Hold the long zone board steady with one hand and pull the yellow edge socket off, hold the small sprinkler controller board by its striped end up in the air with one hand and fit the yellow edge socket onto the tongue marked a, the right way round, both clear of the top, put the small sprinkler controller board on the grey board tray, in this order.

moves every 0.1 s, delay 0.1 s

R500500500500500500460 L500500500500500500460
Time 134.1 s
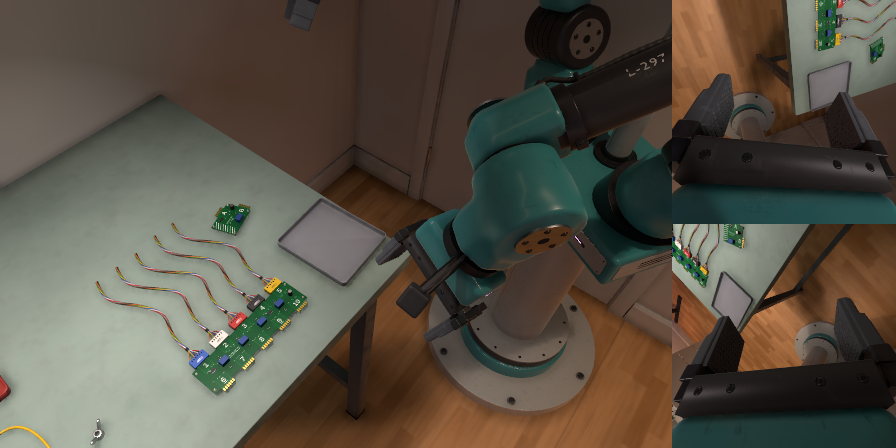C551 R479633486465584459481537591094 L521634333457590507449469580094

R500501498499502498460 L498503502498502500460
R500503495498504496460 L495507504496504501460
R500505491497507493460 L490513507493507502460
R500506487495510490463 L486518511490510502460
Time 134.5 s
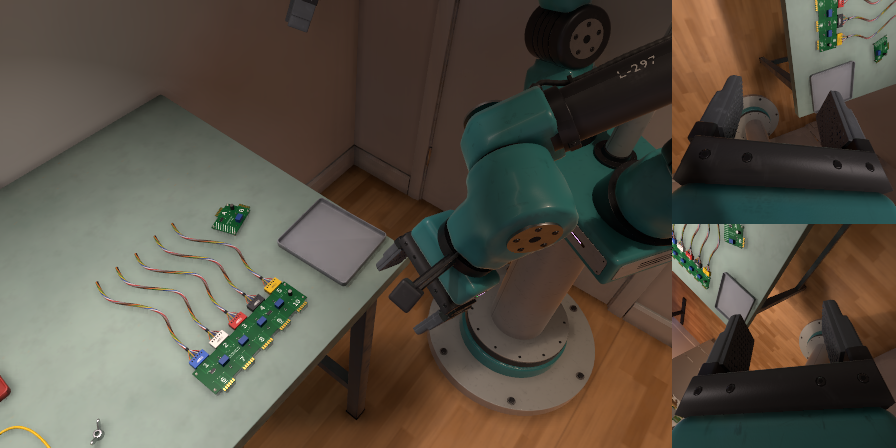C551 R479634485467585458487539591066 L520636334456590505453472584072

R500507485494512488500 L484521513489512503466
R500507485495512488500 L484522514489513504500
R500507485495512488500 L483522514490514504500
R500508485495513487500 L482522515491514505500
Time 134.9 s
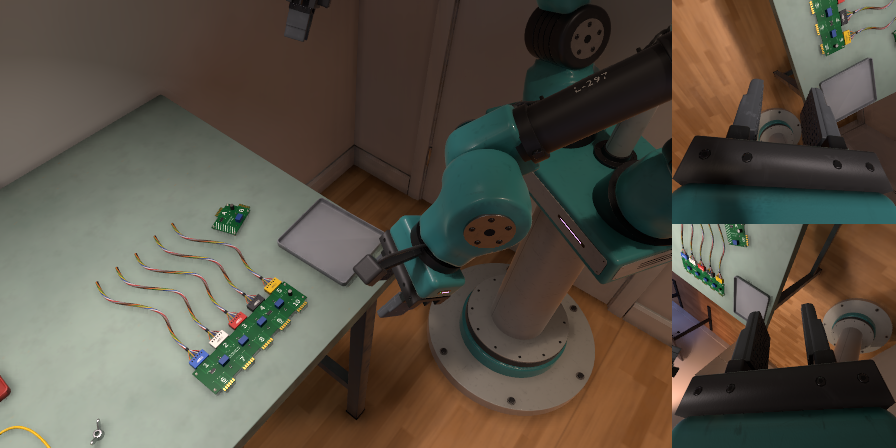C551 R479637479475587457511547588034 L513645340453588499471485594036

R500507485496512487500 L482522515493514506500
R500507485496512488500 L482523515494516506500
R500507485496513488500 L482524515495516506500
R501507485497513487500 L482524516496515506500
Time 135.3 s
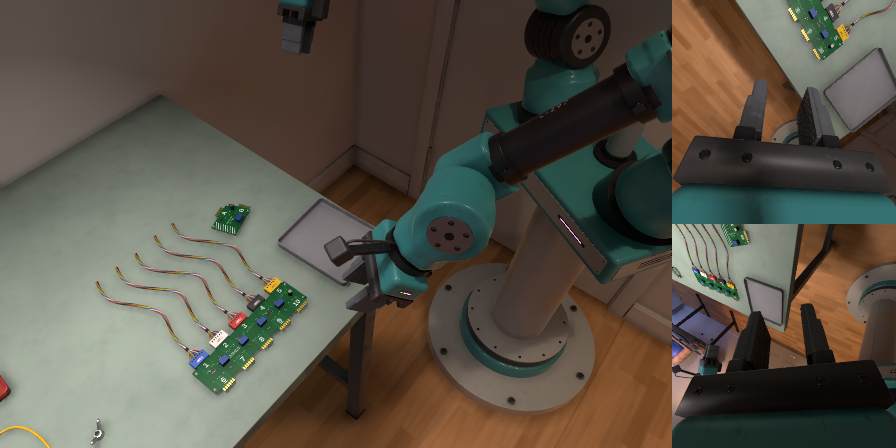C551 R479640472483588455536548580034 L505655346446584501494495600033

R500507485497512487500 L481523516498516506500
R500507485497512488500 L482523516499516506500
R500508485498513488500 L482523516500516506500
R500507485498513488500 L482523517501516506500
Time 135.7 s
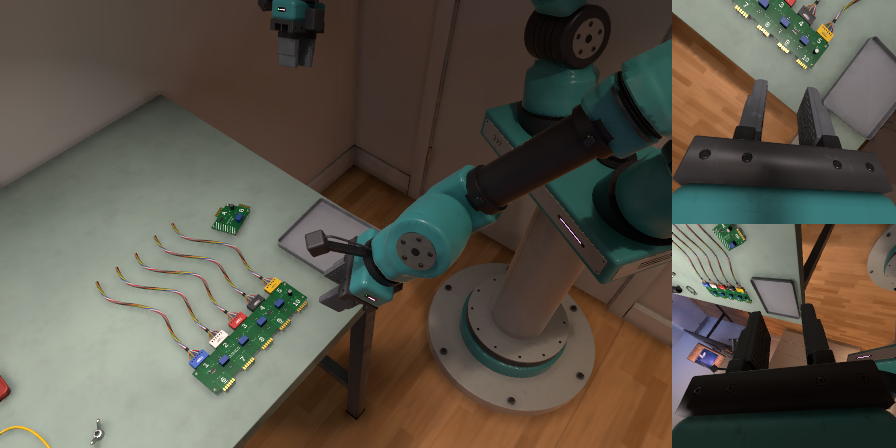C551 R479643465491588454559542569034 L496665354440579512518499598033

R500507485498513487500 L482524517502517506500
R500507485499513487500 L483523517502517506500
R501507485499512487500 L483521515503516506500
R500507485499512487500 L483522516504516506500
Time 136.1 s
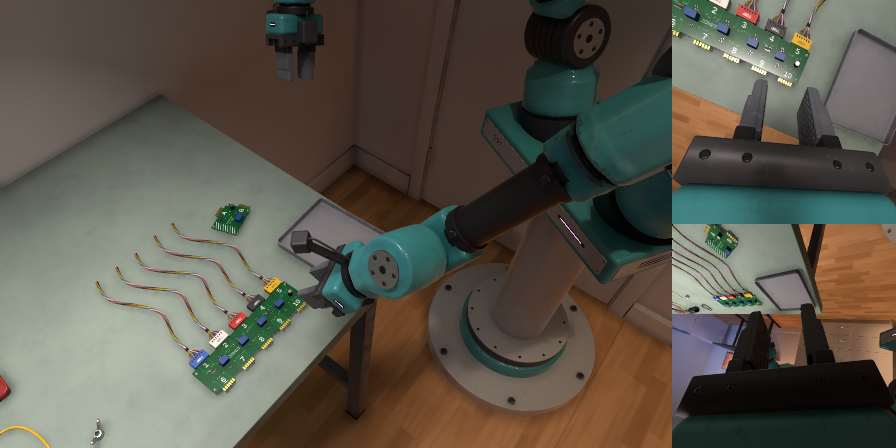C551 R479647459499589454579529554034 L489675362439574529542500591033

R500507486500512487500 L486519513503514506500
R500507485500513487500 L488515510502511505500
R500507485500513488500 L491511507502508503500
R500507485500512488500 L495507504501505501500
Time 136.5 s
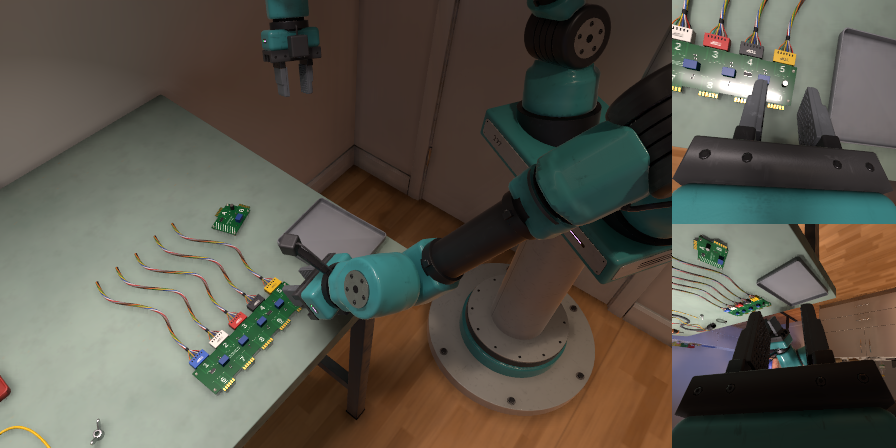C551 R479650452507588453592512537034 L483683367441568543559500581033

R500507485501512487500 L498503501500502501500
R500507484501513487500 L499501501
R500507485501513487500
R500507485502512487500
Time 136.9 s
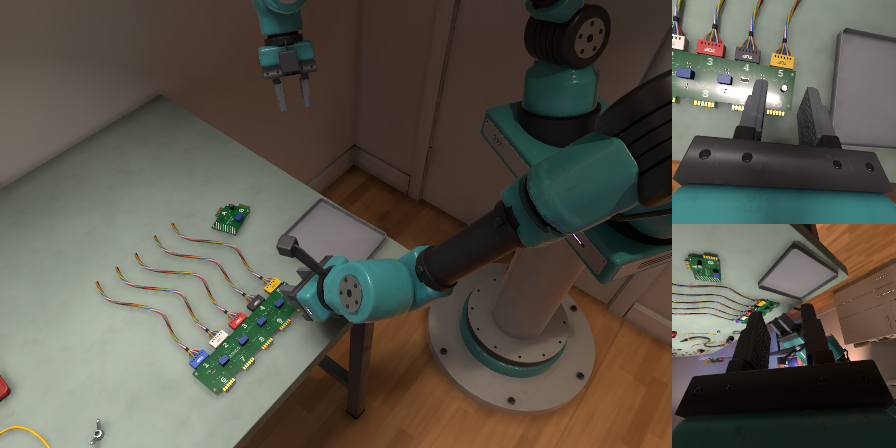C551 R479653445515586452598494519034 L482685368441567545561500579033

R500507485502512487500
R500506485502513487500
R500507485503513487500
R500507485503512488500
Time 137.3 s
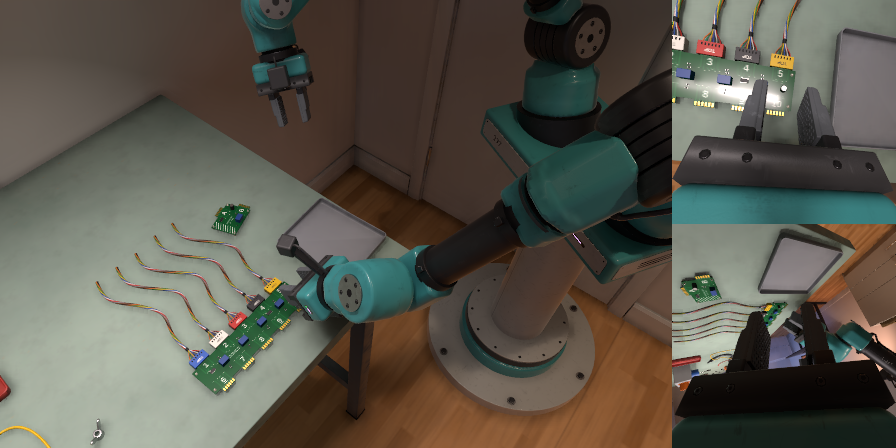C551 R479656439522584451596474499034 L482685368441567545561500579033

R500507485503511487500
R500507484503512487500
R500508484503512487500
R500507485504512487500
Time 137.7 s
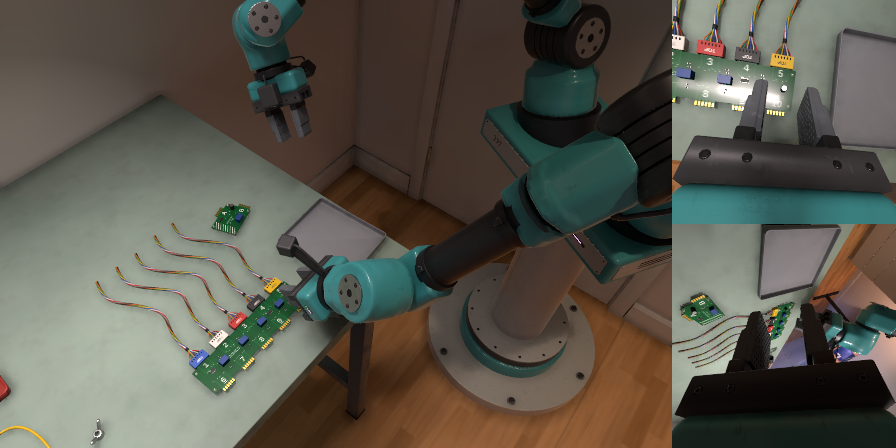C551 R480659432530582451588456480034 L482684368441567545561500579033

R500507485504512487500
R500507485504512487500
R499507485505511487500
R500507484505511488500
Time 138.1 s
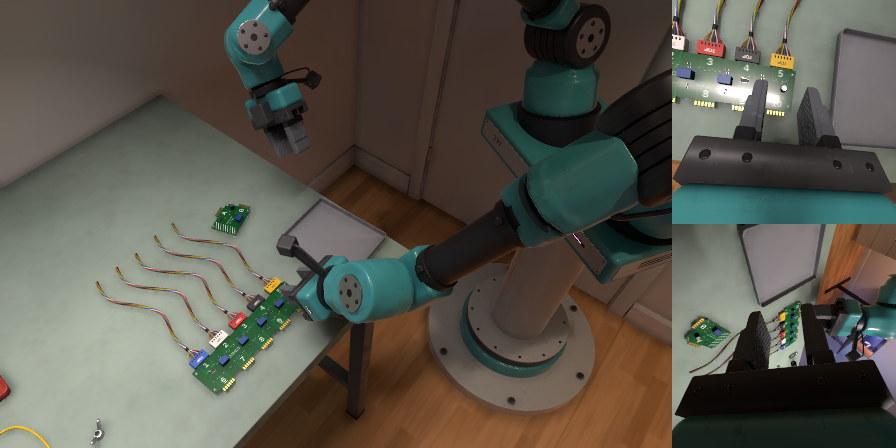C551 R480662425537579450572442462034 L482684368441567545561500579033

R500507484505511488500
R500507484505511487500
R500507484505511487500
R500507484506511487500
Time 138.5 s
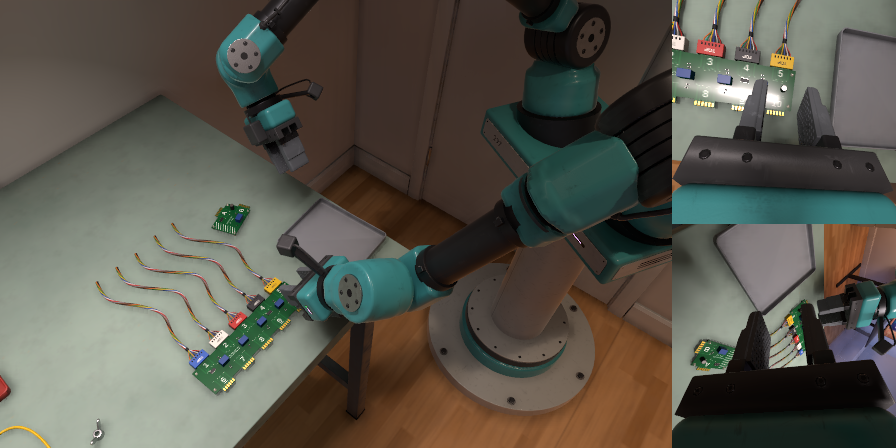C551 R480665418543575450552434446034 L482684368441567545561500579033

R499506486505510488500
R499505489504508490500
R500504493503505494500
R500502495502503496500
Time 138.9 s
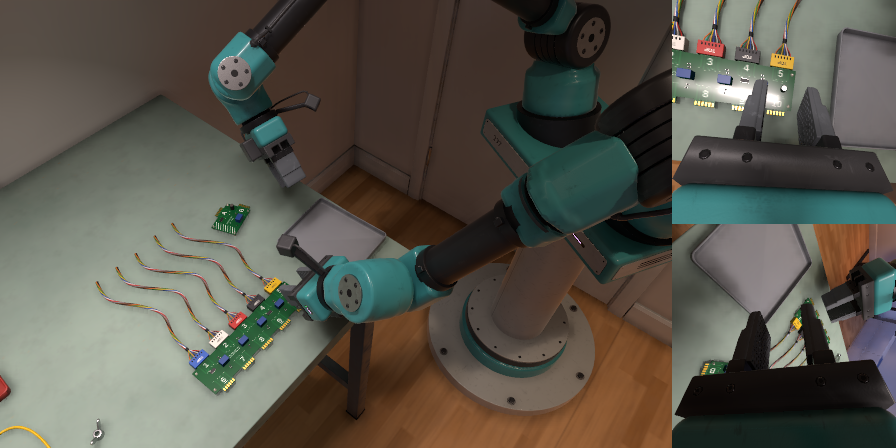C551 R479668413548572449533432435034 L482685368441567545561500579033

hold
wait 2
R500500500
hold
L500505499
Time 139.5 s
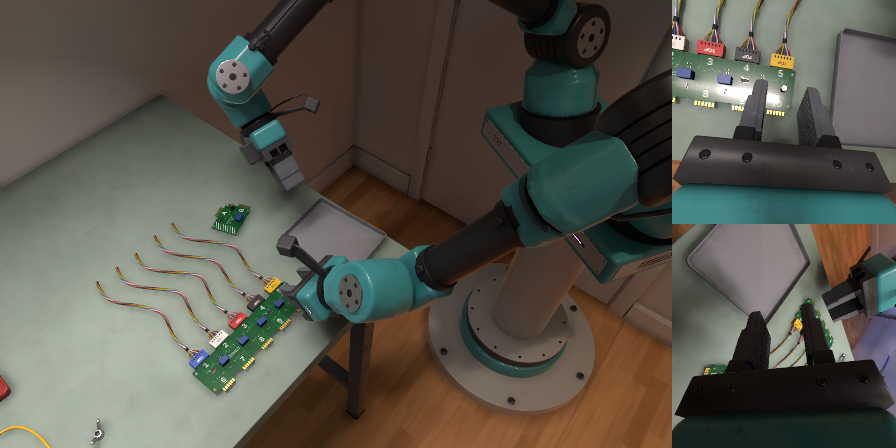C551 R479668412549571449530432434034 L482684368441567545561500579033

L499514497
L499517497
L500514498
L500511500
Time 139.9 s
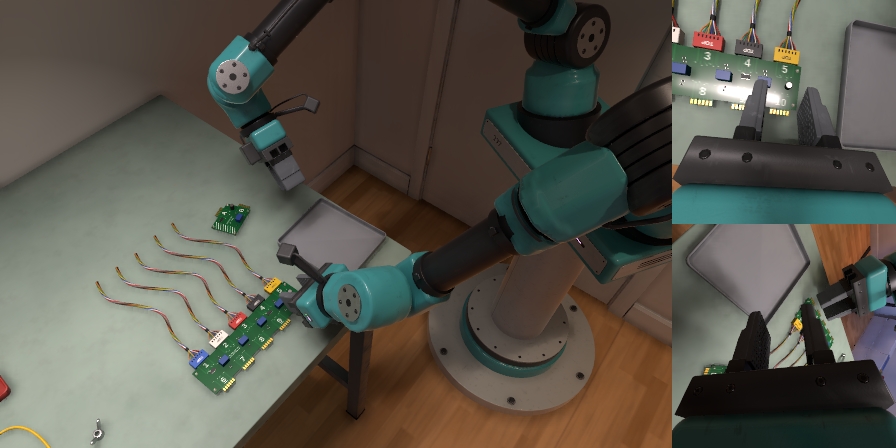C551 R479668412549571449530432434034 L482689367441567545561500579033

L500510500
L500508500
L500505500
L500503500
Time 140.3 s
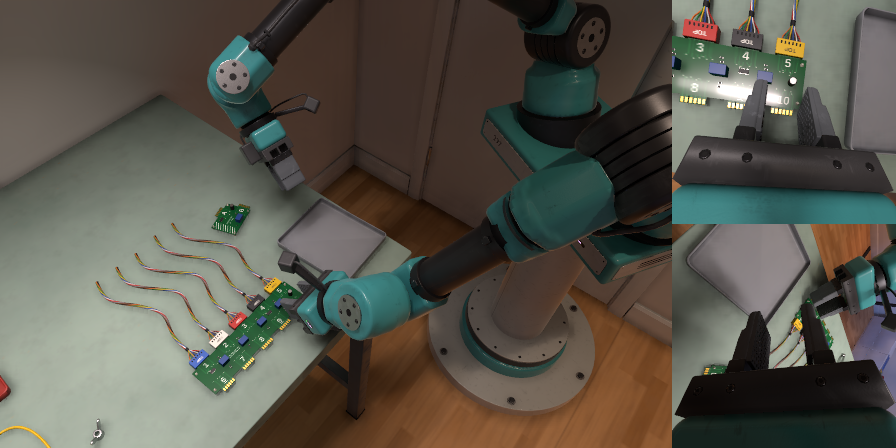C551 R479668412549571449531432434034 L482693367441567545561500579033

hold
hold
L500500500500500500467
hold
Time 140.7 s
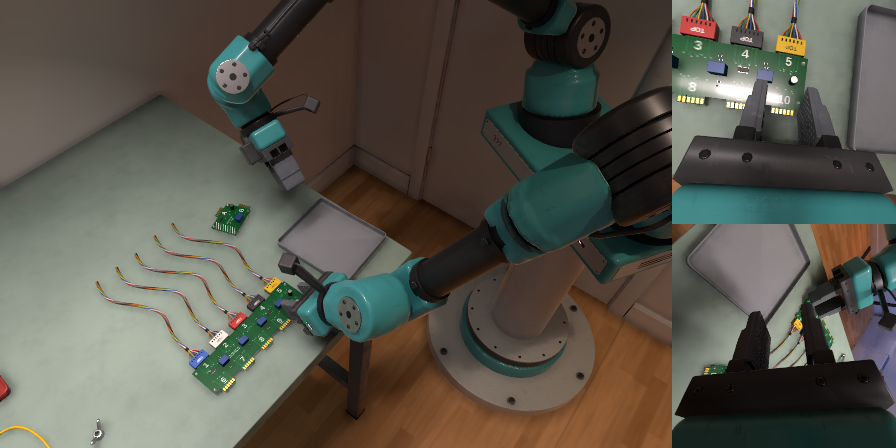C551 R479668412549571449531432434034 L482694367441567545561500579033

hold
hold
hold
hold
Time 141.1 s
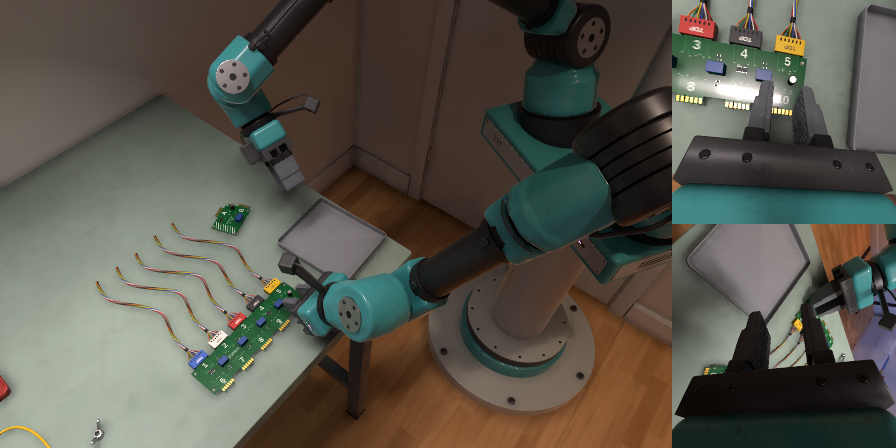C551 R479668412549571449530432434034 L482694367441567545561500579023

R500501496501503497500 L502500501
R500503492503505494500 L505500501
R500506488505507491500 L509500502
R500507486507509488500 L511500502
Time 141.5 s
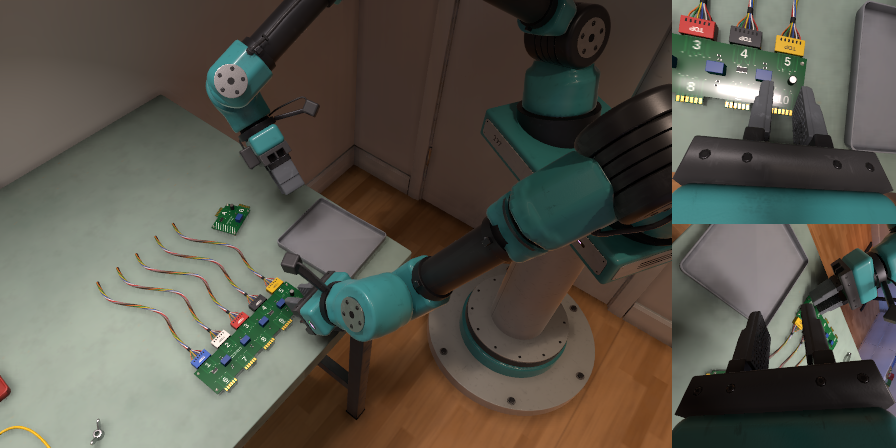C551 R479669410550570449523432430034 L483694367441567545561500579023

R500508484507510487500 L511500502
R500507483507510487500 L509500502
R499508483508510487500 L507500502
R500508484508509487500 L504500501
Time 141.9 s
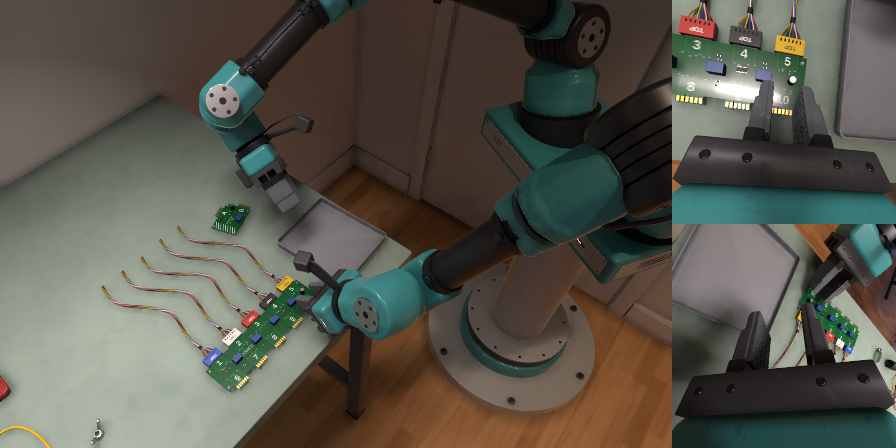C551 R479672403556565449499439421034 L488694368441567545561500579023

R500508483508509487500 L502500500
R499508483508509487500
R500508483508509487500
R500509482508509487500
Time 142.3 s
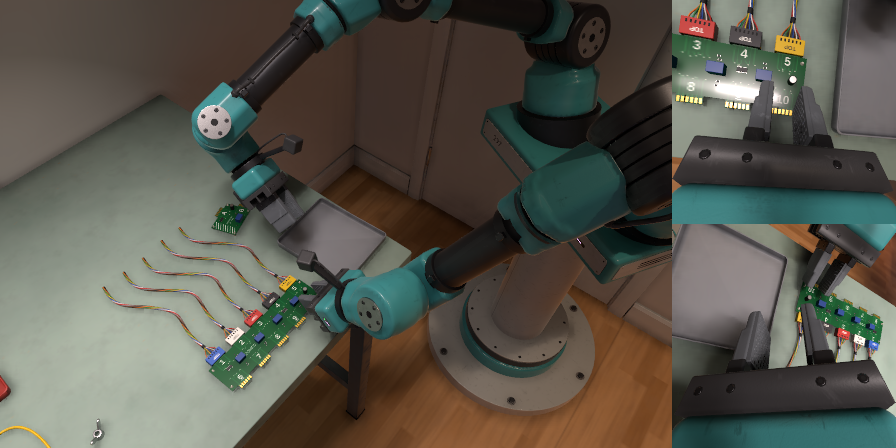C551 R479676395561560448476452416034 L488694368441567545561500579023

R499508482509509488500
R499508483509509487500
R499508482509509487500
R499509482509508487500
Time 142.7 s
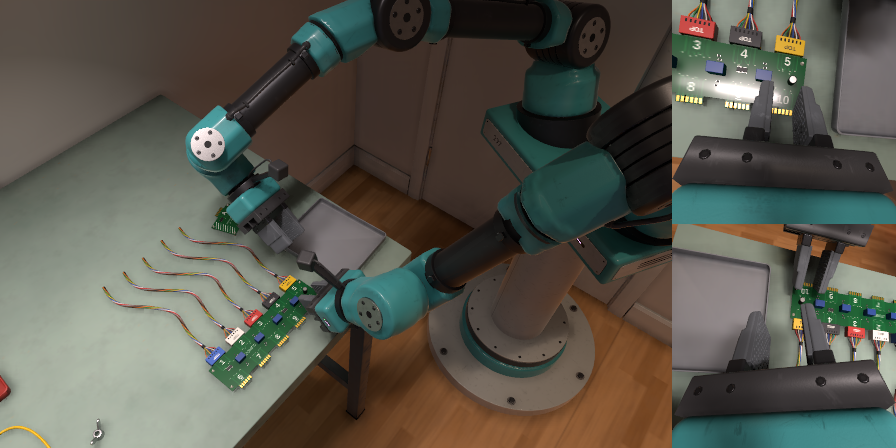C551 R479679388565555448457470415034 L488694368441567545561500579023

R500509481509508488500
R499509481509508488500
R499507483508507490500
R500507487506506492500
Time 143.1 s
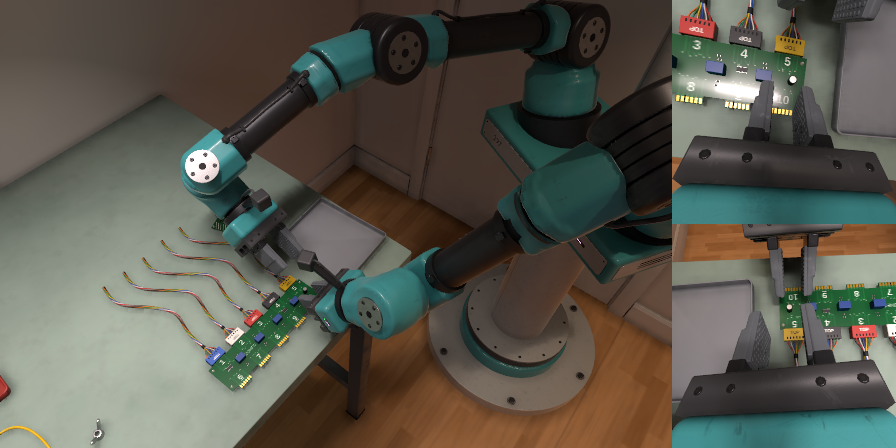C551 R479683379568551447443492418034 L488694368441567545561500579023

R500504491504504495500
R500503495502502497500
hold
R499500500
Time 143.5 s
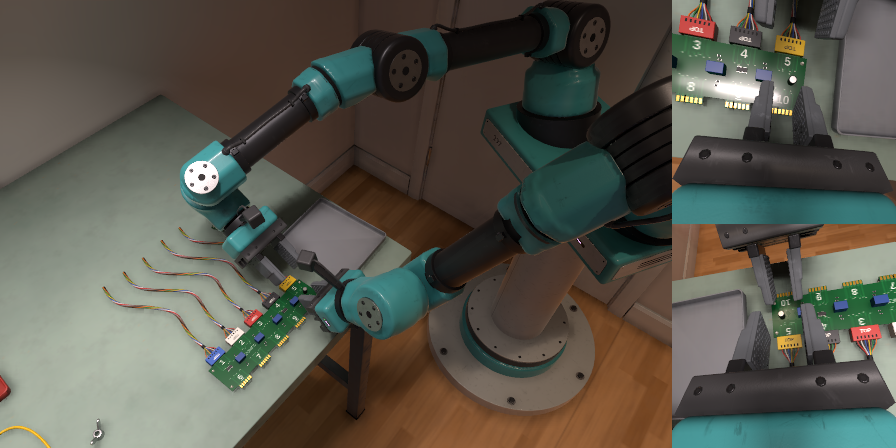C551 R479685376569549447439500421034 L488694368441567545561500579023

hold
hold
R499506502
R498511503
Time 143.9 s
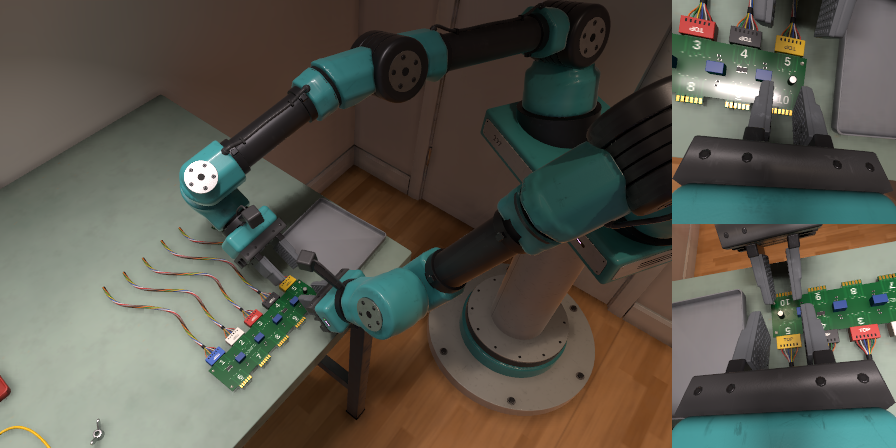C551 R479685376569549446439500421034 L488694368441567545561500579023

R499513502
R500511500
R500510500
R500509500
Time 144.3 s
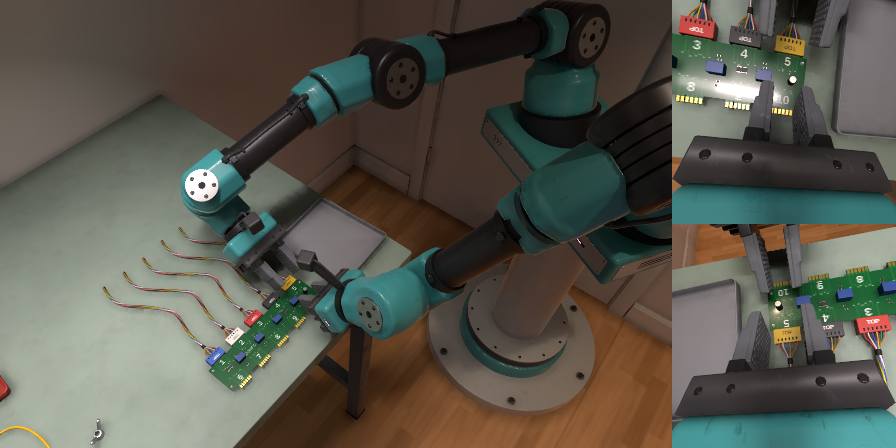C551 R478690377569549447439500421034 L488694368441567545561500579023

R500507500
R500505500
hold
hold
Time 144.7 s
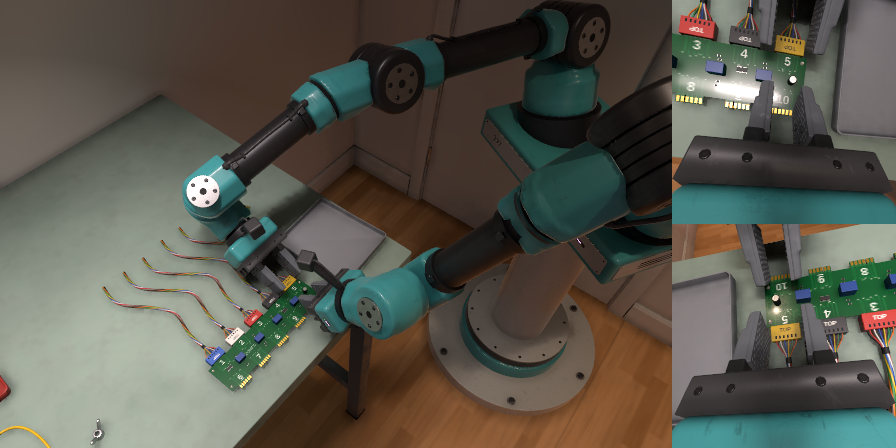C551 R478693377569549446439500421034 L488694368441567545561500579023

hold
R500500500500500500466
hold
hold
hold
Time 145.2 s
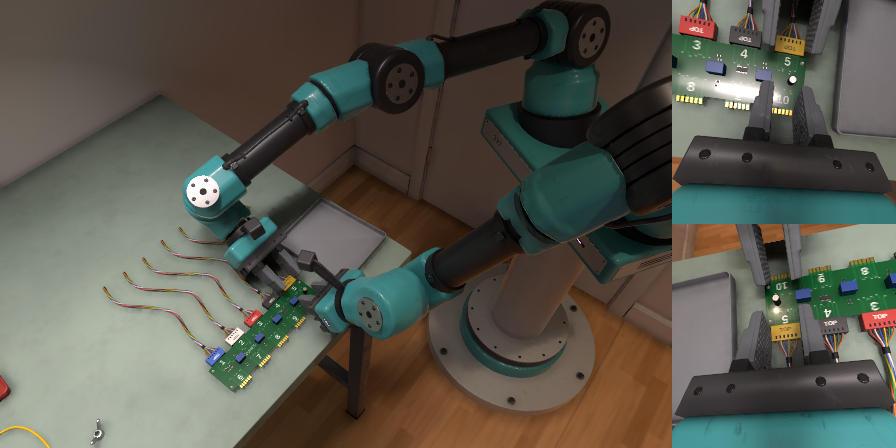C551 R478693377569549446439500421030 L488694368441567545561500579023

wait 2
R498500501 L501500500
R497500502 L502500499
R496500504
R494500505
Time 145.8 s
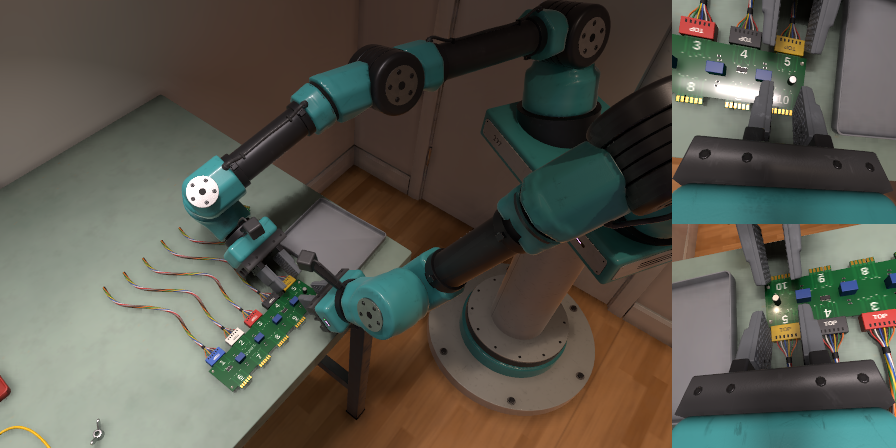C551 R478693377569548447439500421029 L488694368441567545561500579023

R492500506
R491500507
R491500507 L502500498
R495500504 L500500500
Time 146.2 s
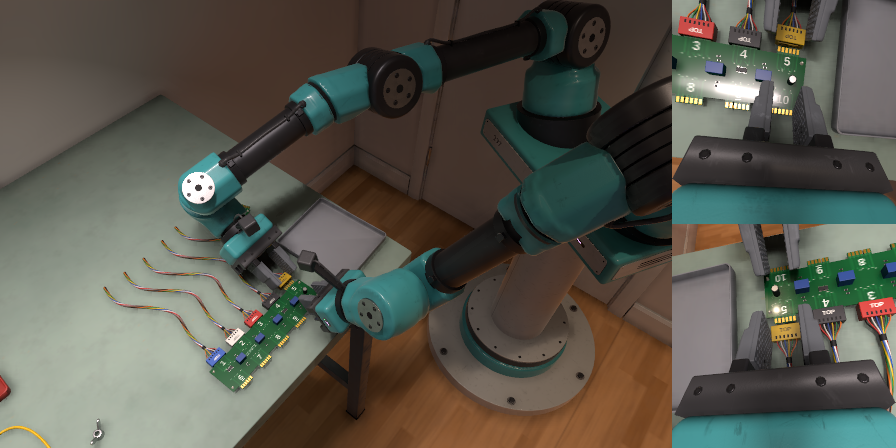C551 R476693379569549446439500421029 L489694368441567545561500579023

R498500501
hold
hold
hold
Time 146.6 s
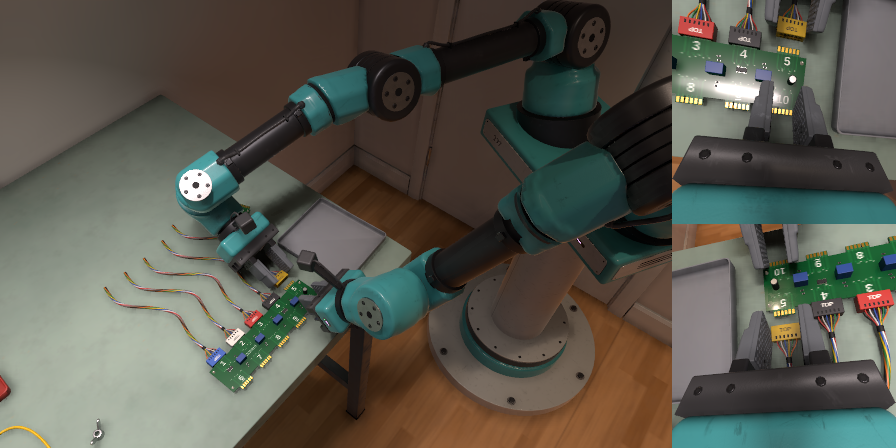C551 R475693380569549446439500421029 L488694368441567545561500579023

R497490503500501500500 L500500500501501500515
R493478508500502501500
R487468515500504502500 L500500500500500500500
R482463521499506502500 L500498500
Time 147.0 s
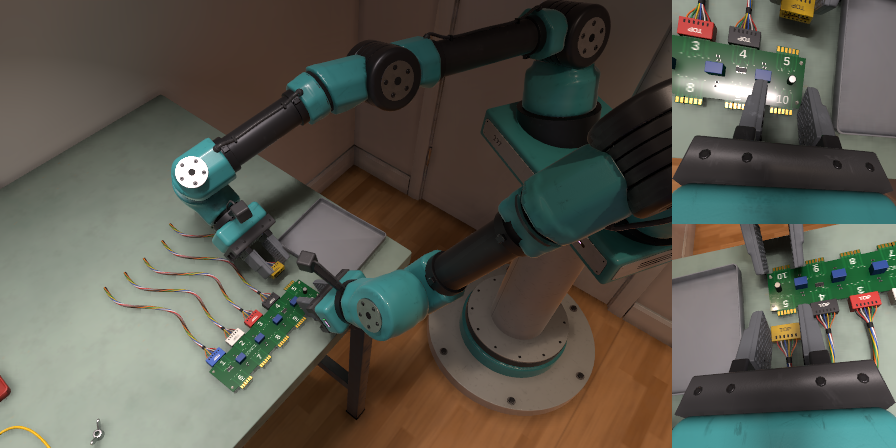C551 R472687382567549445437499422029 L488694368441567546562500579037

R476465527499509503500 L499489501500499499500
R472472532500511503500 L497481502499497498500
R468478536501512502500 L493481506498493495500
R467483537501512502500 L489487509497488491500
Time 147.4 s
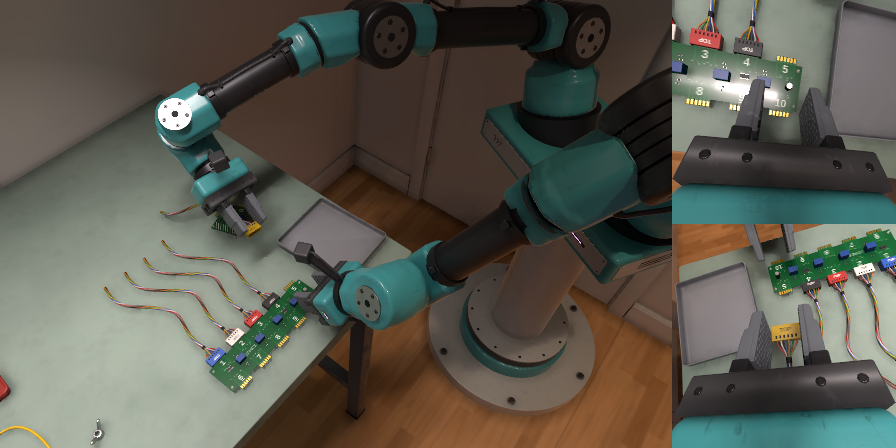C551 R461673394557551436427496432029 L487689369441569543559499581038

R467488537500513502500 L486494510497485490500
R466491538500514503500 L486498510497485491500
R464494540500515503500 L486501510497485491500
R464494540500515503500 L487501510497484491500
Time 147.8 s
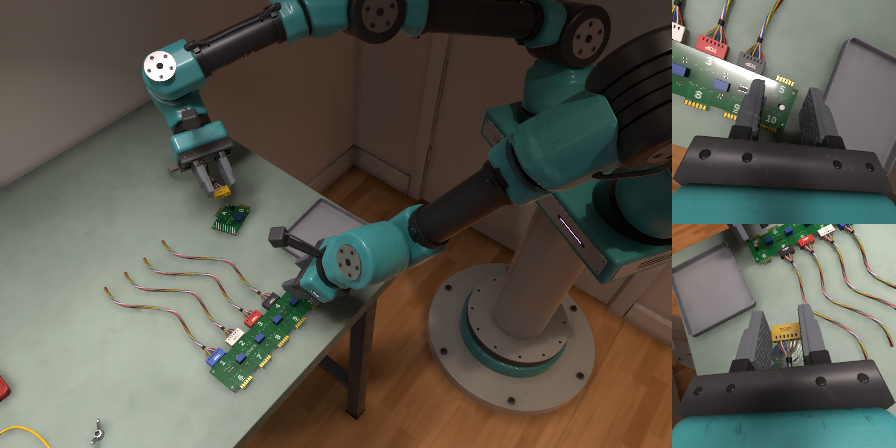C551 R446667411541553426415493448029 L482686373444578528540495592038

R464496540500514503500 L486502511497484491500
R466497538500514503500 L487501511497484491500
R470500533500512503500 L487501510497484492500
R477499526500510503500 L487501510497483493500
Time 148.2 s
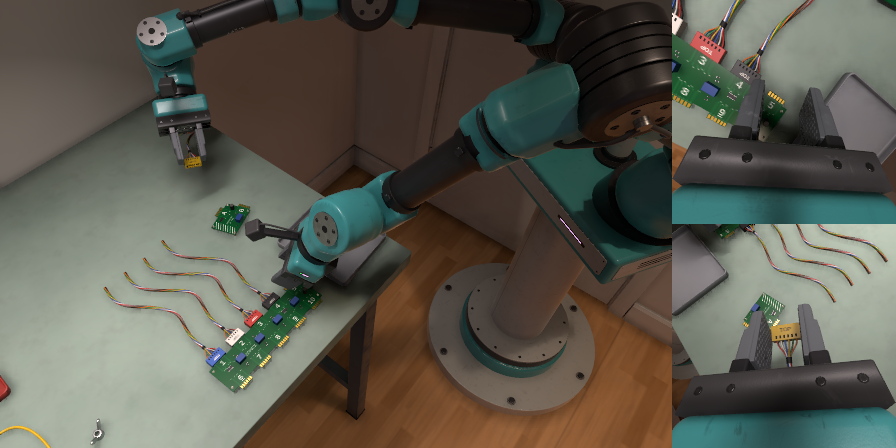C551 R431666428522555419406490467029 L476687378450586512516495599038

R485500516500506502500 L487501509498483493500
R492499509500503501500 L488500510498484493500
R496500503500502500500 L488501510498484493500
L488500510499483494500
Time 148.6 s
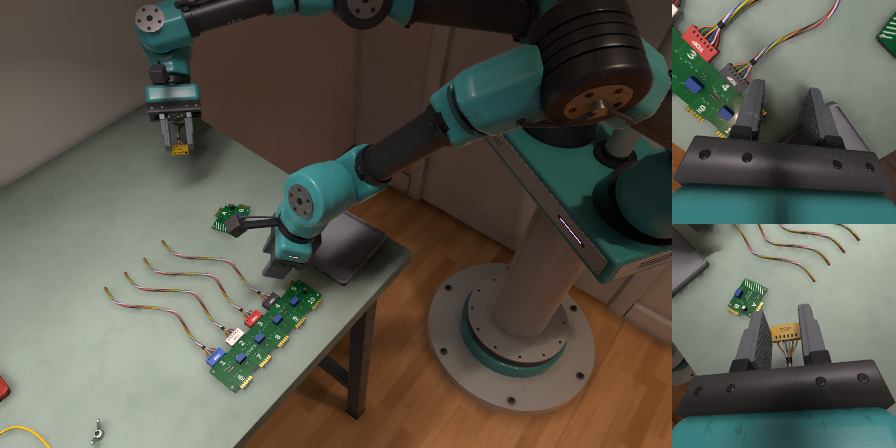C551 R425666434514555418404487475029 L471688382459591498490498600038

L488500510499482494500
L488501510499483495500
L488501511500483495500
L489501510500483495500
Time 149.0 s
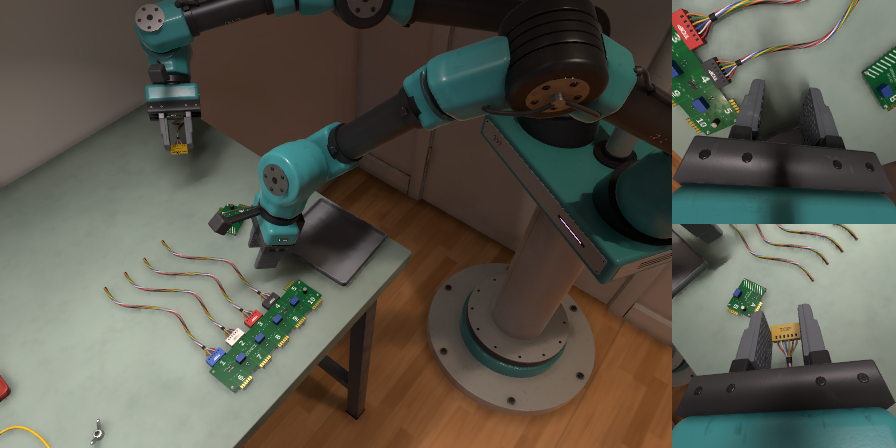C551 R425666434514555418404487476029 L465688387469594488465500594038

L489500511501483495500
L489500510501483496500
L489501511502482496500
L489501512502482495500
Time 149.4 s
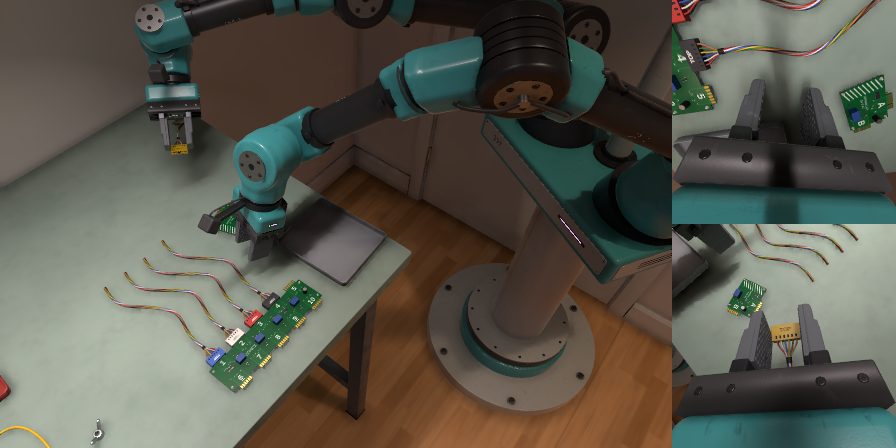C551 R425666434514555418404487476029 L461688391480596483441502581038

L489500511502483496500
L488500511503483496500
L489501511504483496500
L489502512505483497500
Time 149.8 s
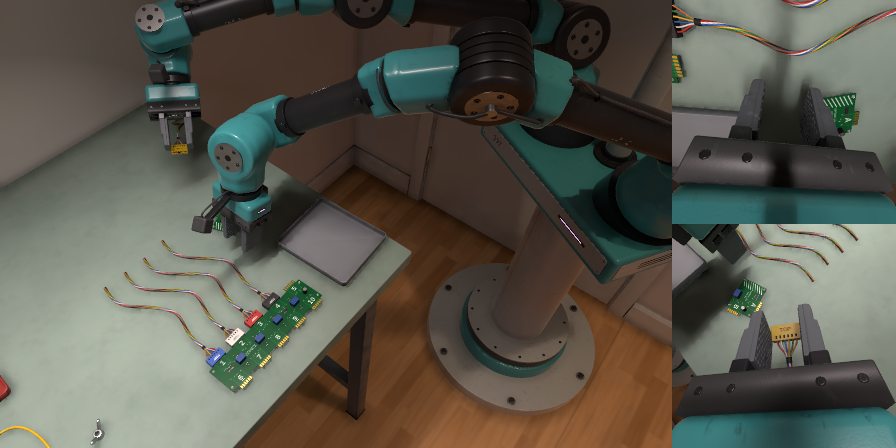C551 R425666434514555418404487476029 L456688396491598484422503563038

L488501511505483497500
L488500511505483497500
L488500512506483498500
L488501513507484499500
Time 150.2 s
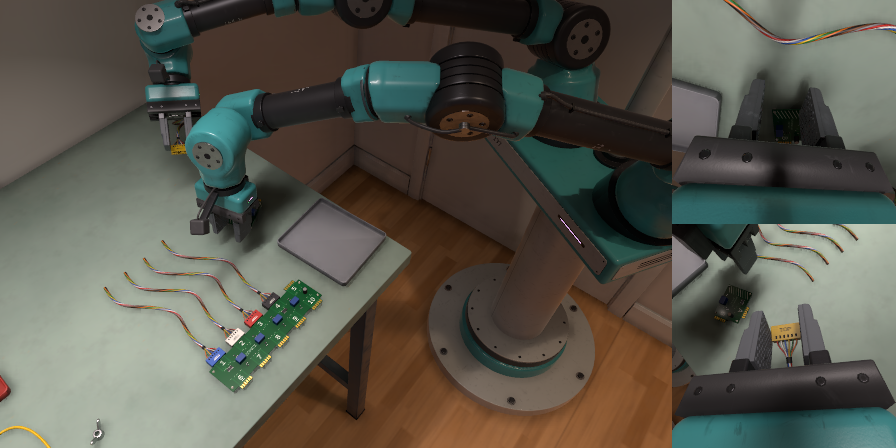C551 R425666434514555418404487476029 L451688401498599490409503541038

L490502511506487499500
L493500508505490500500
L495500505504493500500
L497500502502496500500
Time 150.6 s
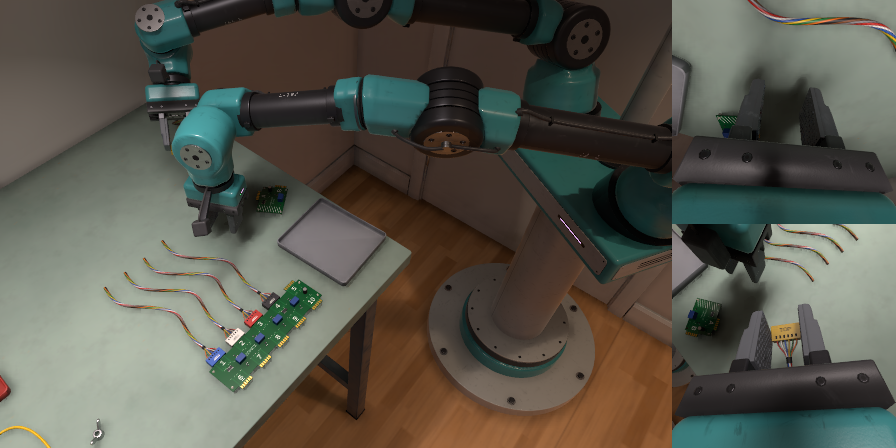C551 R425666434514555418404487476029 L447689405500600499403500523038

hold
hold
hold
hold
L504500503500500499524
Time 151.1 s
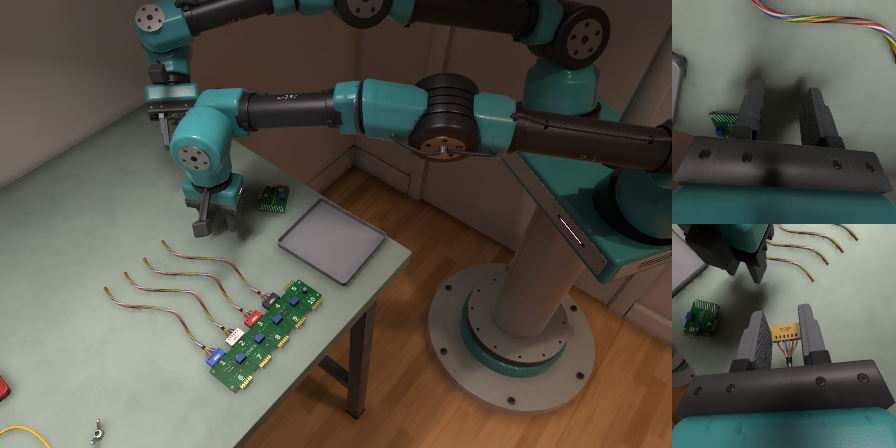C551 R425666434514555418404487476029 L446689406500600500402500521038

L509500506500499498500
L516499509499498498500
L522500513499497498500
L527499516500496500500
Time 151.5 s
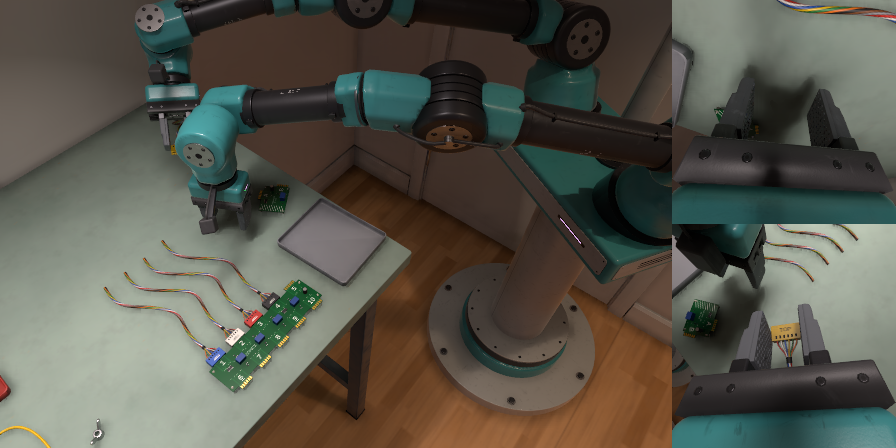C551 R425666434514555418404487476029 L450689408502600499402503520060

L528500516500495501500
L527499515500495502500
L522500513501496502500
L515499509501497501500
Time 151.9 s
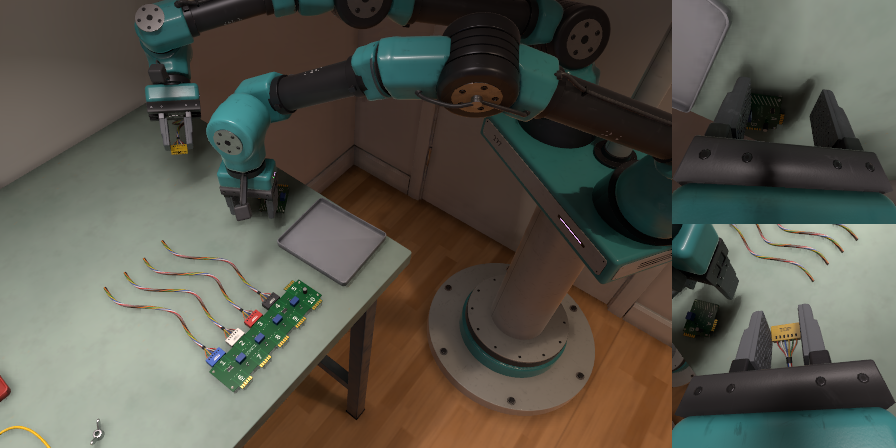C551 R425666434514555418404487476029 L461689415501600499401501513062

L508500505501498500500
L504500503
hold
L500500500
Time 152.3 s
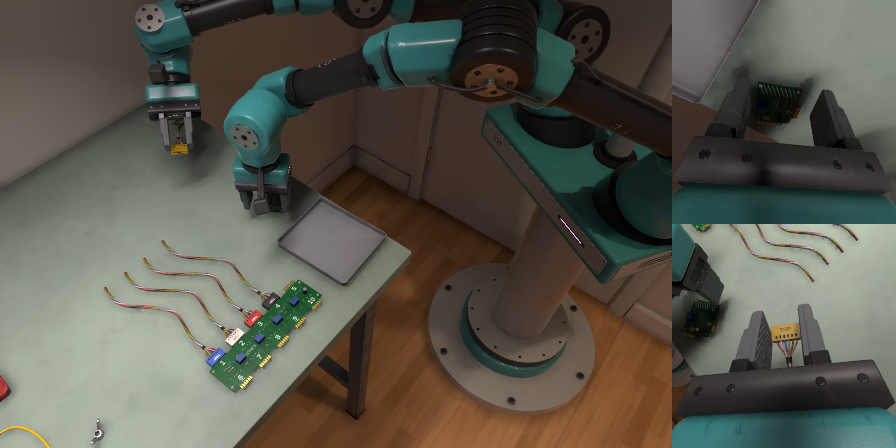C551 R425666434514555418404487476029 L466689418500600500400500510062

hold
L500501500
L501507500
L502514499500501500500
L502515499
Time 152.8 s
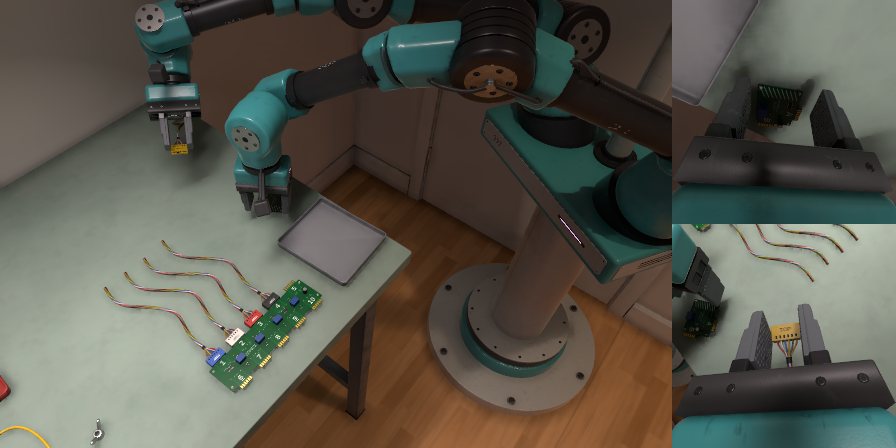C551 R425666434514555418404487476029 L466691418500600500401500510062

L501513500
L500510500
L500509500
L500507500
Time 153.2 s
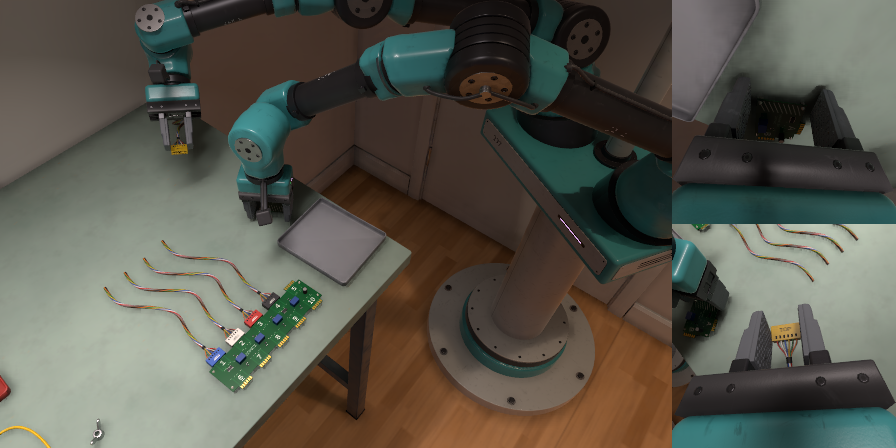C551 R425666434514555418404487476029 L467696418500600500401500511062

L500504500
L499502500
hold
L500500500
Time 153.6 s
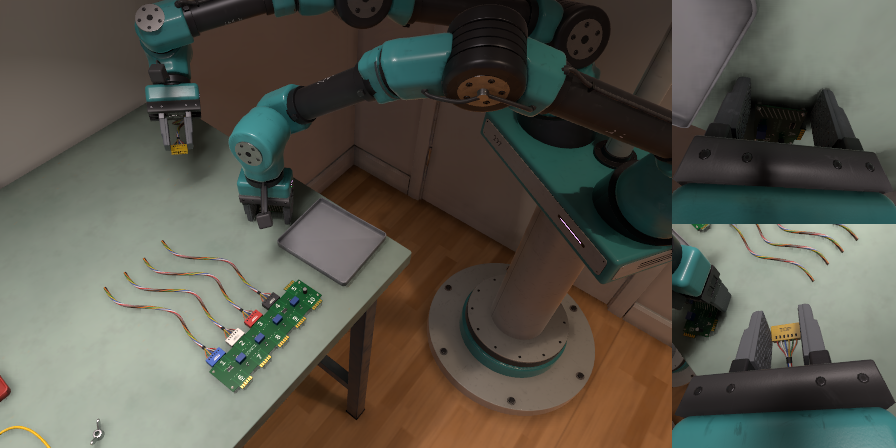C551 R425666434514555418404487476029 L467698418500600500401500511062

hold
L500500500500500500460
L500500500500500500460
L500500500500500500460
L500500500500500500460
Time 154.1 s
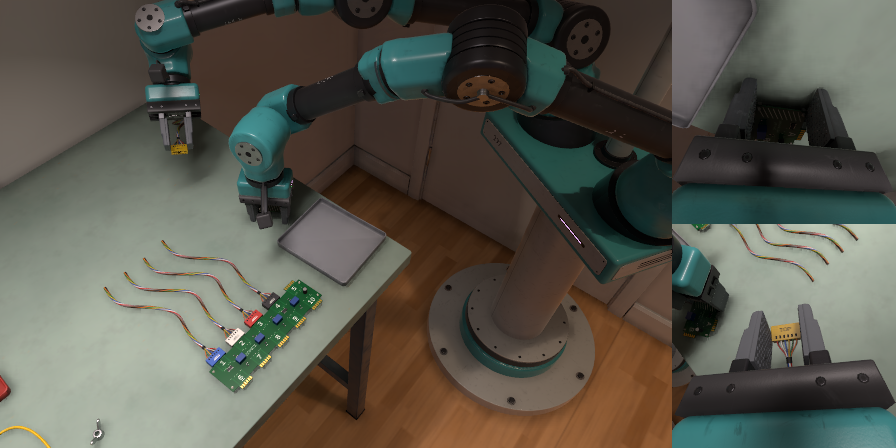C551 R425666434514555418404487476029 L467698418500600500401500511051

L500500500500500500490
L500500500500500500490
L500500500500500500490
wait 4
R508500499500496500500 L500490500
R518500497501492501500 L500479499499502501500
R528499494501488501500 L502468496498506502500
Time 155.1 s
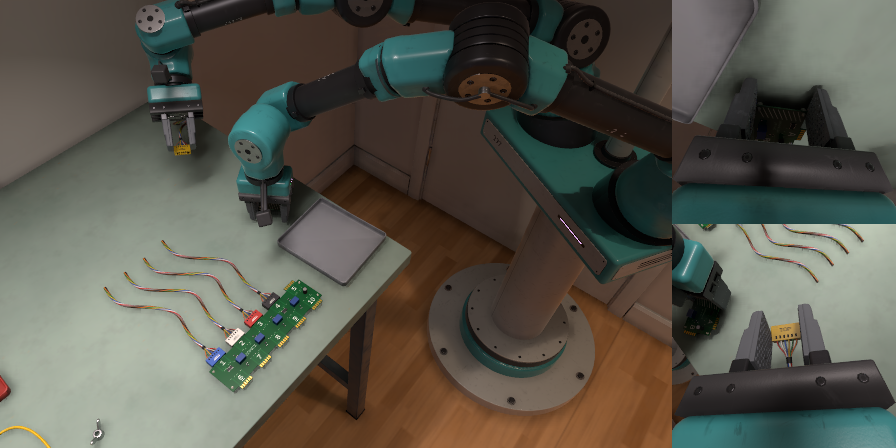C551 R427666434517555418405487472029 L467695418500600500401500511051

R535500493501485501500 L504463492497510503500
R538500493501483501500 L504467490497513503500
R538500493500483501500 L504475490496514503500
R539500492499482501500 L505479489496515504500
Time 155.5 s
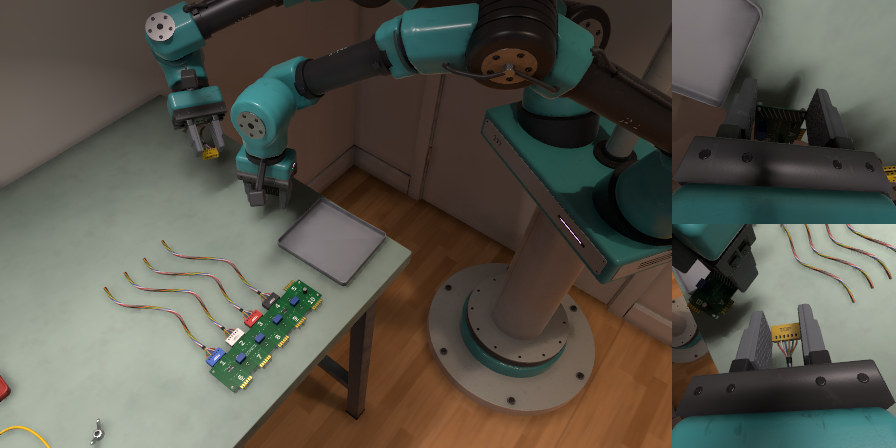C551 R442666431533556424414486451029 L468681414495600496404497527051

R538500493499483501500 L505482490496515504500
R538499493498483501500 L505483489495515504500
R536499493498483500500 L504484490495514504500
R531499494498485500500 L504486491497512504500
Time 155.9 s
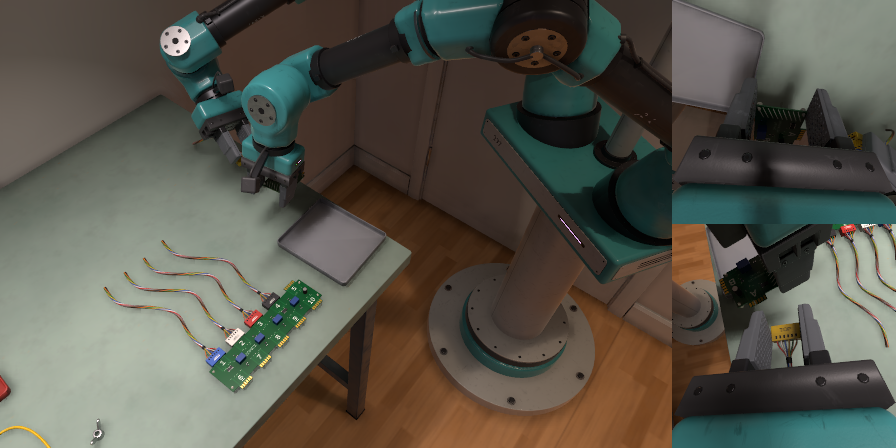C551 R459666428551555434429483432029 L470673410488599491413494548051

R524500495498488500500 L503490493498509503500
R515500498499493500500 L502493495498506501500
R508500499500496500500 L501496498499504500500
R504500499
